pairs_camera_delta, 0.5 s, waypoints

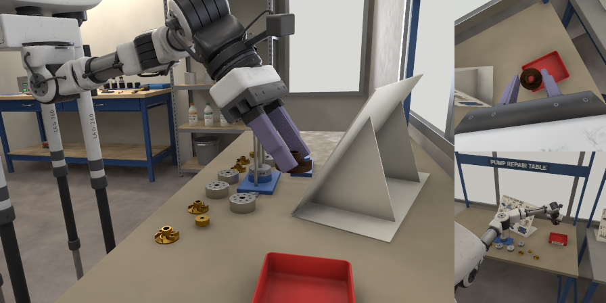R 83 5 426, 53 84 -6, -49 25 -84, 45. Base. Camera 322, -5 -96 -26

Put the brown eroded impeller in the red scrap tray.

position x=+7 y=+118 z=-23 rotation rx=-0.2 ry=+3.4 rz=+0.9 grip=-11 | base forward=+0 left=+0 turn_left=+0.0
